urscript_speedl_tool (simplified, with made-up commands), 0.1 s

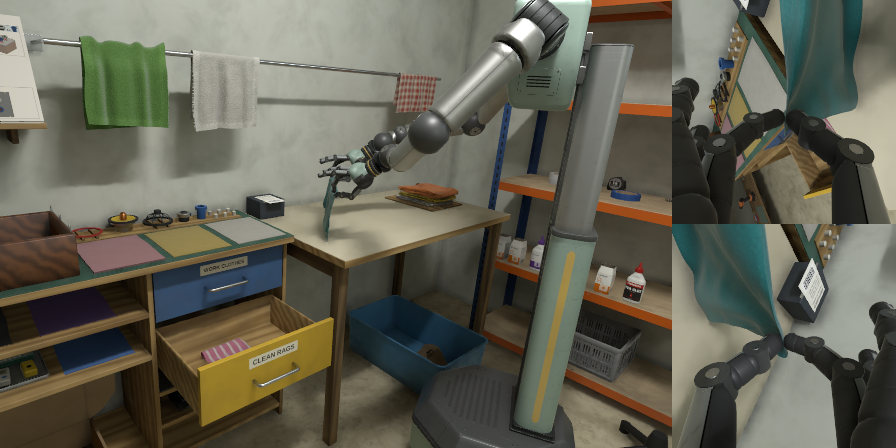R 13 338 1776, -78 62 -3, -62 -79 -1, 0, tips 0 -11 144, 23 78 145, 0 7 145, -23 78 145. L 22 342 1517, -72 61 34, 61 78 -12, 0, tips 0 11 144, 23 -78 145, 0 -7 145, -23 -78 145. Base. Camera 1286, 2 29 96, 100 -6 0

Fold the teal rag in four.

right: speedl(in_tool([-0.003, -0.047, 0.000, 0.00, 0.00, 0.00]), a=5)
right: rq_move(255)
right: set_thumb([0.000, 0.000, 0.000])
right: set_index([0.000, 0.000, 0.000])
right: set_middle([0.000, 0.000, 0.000])
right: set_ring([0.000, 0.000, 0.000])
left: speedl(in_tool([0.008, 0.049, 0.007, 0.00, 0.00, 0.00]), a=5)
left: rq_move(255)
left: set_thumb([0.000, 0.000, 0.000])
left: set_index([0.000, 0.000, 0.000])
left: set_middle([0.000, 0.000, 0.000])
left: set_ring([0.000, 0.000, 0.000])
set_base([0.000, 0.000, 0.00])
